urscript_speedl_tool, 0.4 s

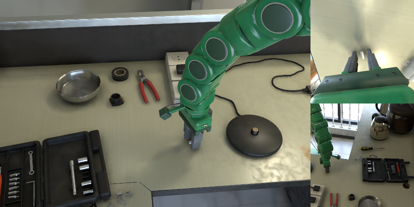R 111 742 649, 0 100 1, -43 0 90, 30. Camera 759, 0 68 74, 100 0 0

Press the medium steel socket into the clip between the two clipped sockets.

speedl(in_tool([0.000, 0.000, 0.000, 0.00, 0.00, 0.00]), a=5)
rq_move(233)
